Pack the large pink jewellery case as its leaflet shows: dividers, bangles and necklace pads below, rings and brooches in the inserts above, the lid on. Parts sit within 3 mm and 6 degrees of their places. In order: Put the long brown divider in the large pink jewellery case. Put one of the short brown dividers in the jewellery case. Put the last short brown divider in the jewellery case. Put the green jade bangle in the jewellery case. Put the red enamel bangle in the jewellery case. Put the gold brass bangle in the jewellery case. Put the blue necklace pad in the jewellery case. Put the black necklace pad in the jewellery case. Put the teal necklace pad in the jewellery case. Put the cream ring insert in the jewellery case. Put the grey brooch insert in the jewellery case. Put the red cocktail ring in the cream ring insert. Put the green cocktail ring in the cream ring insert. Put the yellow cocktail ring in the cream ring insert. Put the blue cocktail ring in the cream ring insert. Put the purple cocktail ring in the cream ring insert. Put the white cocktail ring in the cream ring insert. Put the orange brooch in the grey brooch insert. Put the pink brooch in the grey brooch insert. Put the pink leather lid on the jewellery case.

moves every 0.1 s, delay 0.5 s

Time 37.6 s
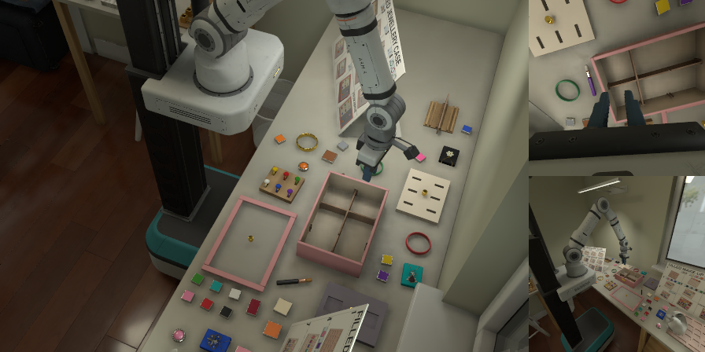C553 R571782463500600499437499422022e526647494

R549501541500520499500
R545500545500520499500
R540500549500521499500
R535500553500521499500
R531500555500521499500
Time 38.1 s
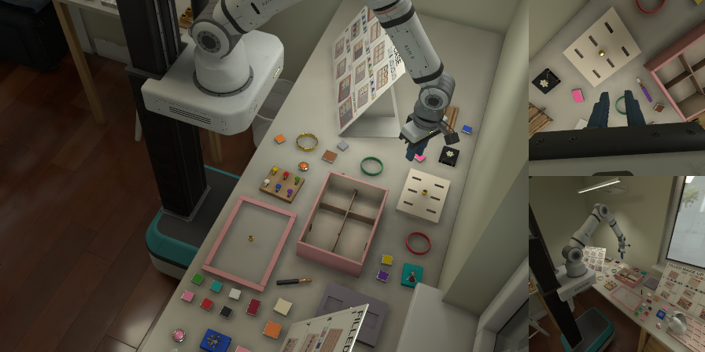C553 R601782480499600499412499452022e541656504

R527500557500520499500
R523500559501520500500
R521501560501521500500
R520503559500521499500
R519508556500519499500
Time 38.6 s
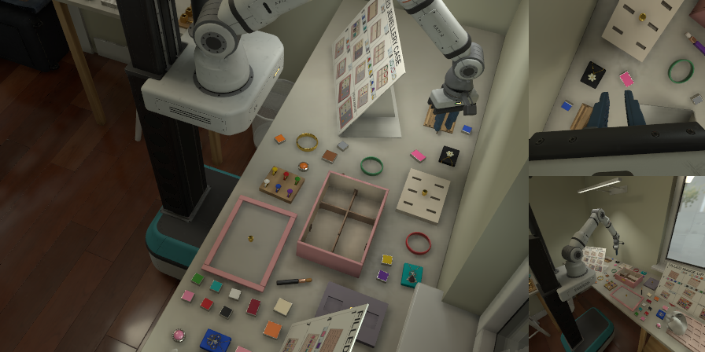C553 R624782510500600499400500492022e551664519

R516514549500517499500
R512524535500513500500
R508532522501509499500
R504531510
R501522503
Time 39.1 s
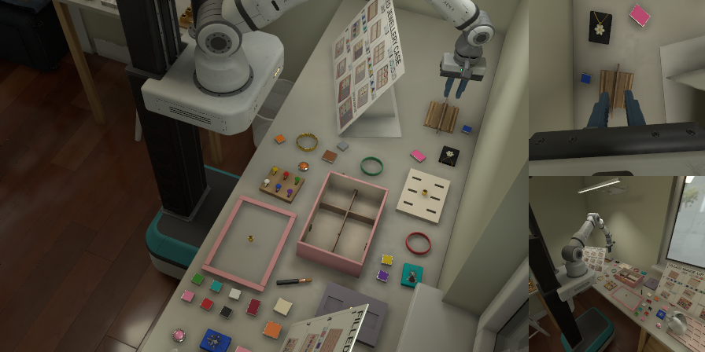C553 R634784538500600499403500525022e557672535

R500511500500500500500
hold
hold
hold
hold
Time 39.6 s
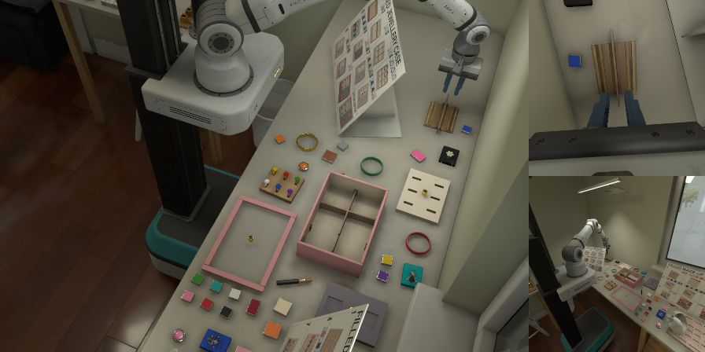C553 R638798549500600500408500539022e563684541

hold
R500506500
R500513499
R500521499
R500526500
R500527500
R500525500
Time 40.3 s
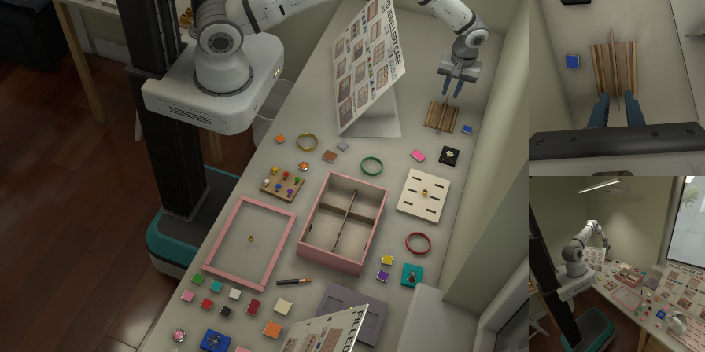C553 R638800549500600500408500539022e563686541

R500519500
R500513500
R500506500
hold
hold
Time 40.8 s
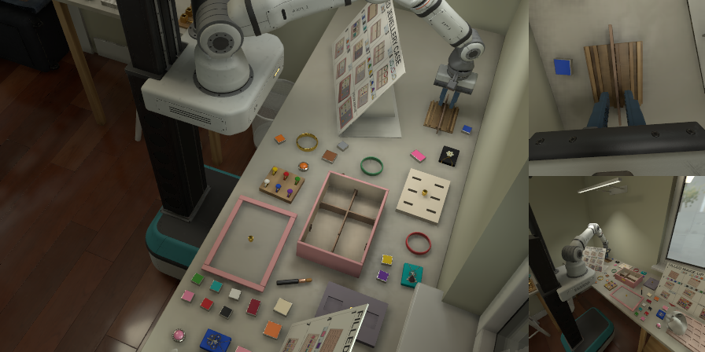C553 R638813549500600500408500539022e566695542

R500500500500500500478
hold
hold
hold
hold
hold
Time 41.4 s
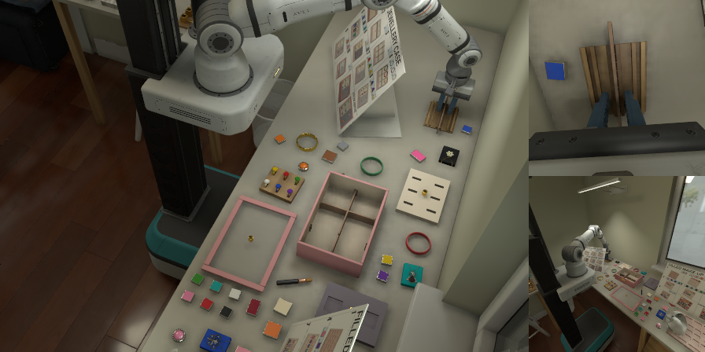C553 R638816549500600500408500539022e567698542

hold
hold
hold
hold
R499492500
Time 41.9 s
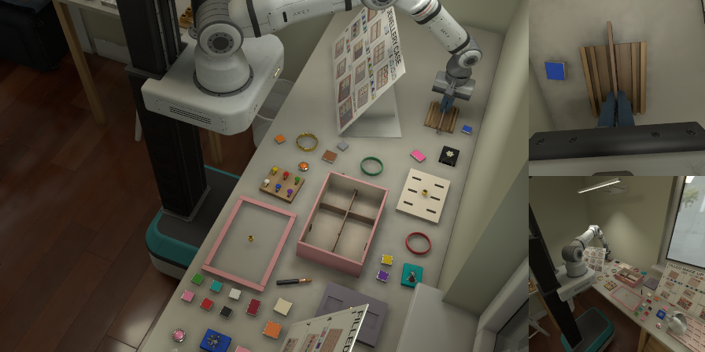C553 R638816549500600500408500539003e567698542

R499483500
R499469499500499500500
R498458495500497500500
R493454480500492500500
R486460462500487500500
R482473448500485501500
R480485442500484501500
R479494440500484501500
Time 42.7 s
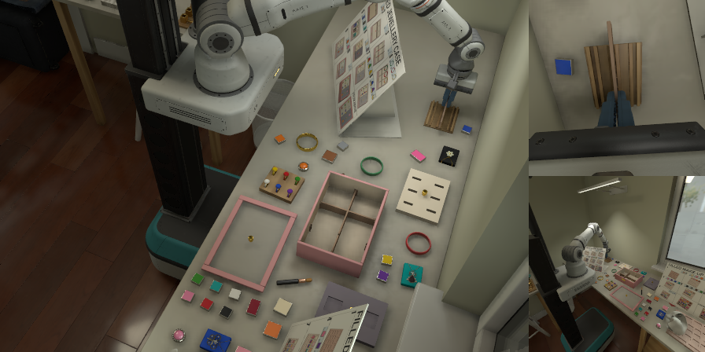C553 R638804548500600500407500537003e564688541

R478498439500484500500
R476500440500484500500
R473501441500484500500
R469501444500484500500
R465502446500484501500
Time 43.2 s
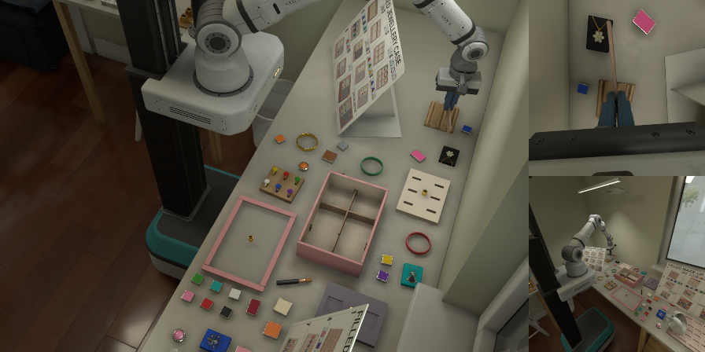C553 R629791521500600500401500511003e557672526

R461502449499484501500
R458503451499485500500
R455503454500485500500
R452503456500484500500
R451504458500484500500
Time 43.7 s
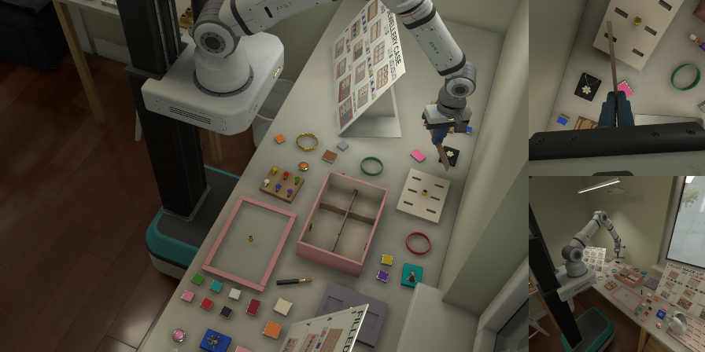C553 R613792490500600501402500481003e550666508

R450504460500484501500
R449504461500484501500
R448505463499484500500
R446505465499484500500
R446505466500484500500
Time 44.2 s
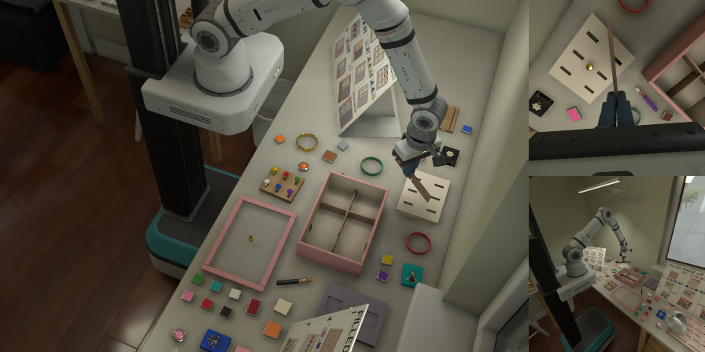C553 R588794466501600500411501454003e539660493

R448505467500485501500
R451505471500486501500
R463503479500489500500
R477502487500493500500
R489501494
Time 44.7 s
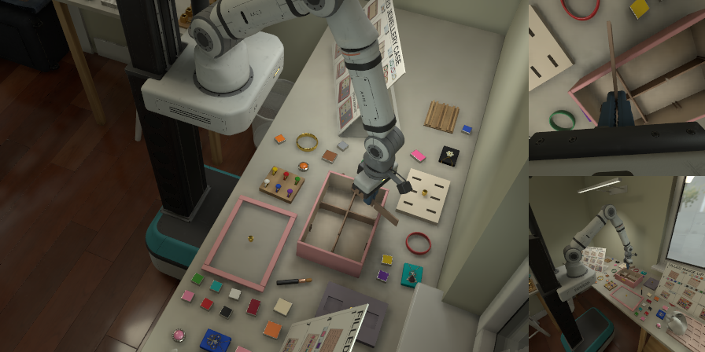C553 R560797446501600500429501430003e525657479

hold
hold
hold
hold
R500506500499500500500
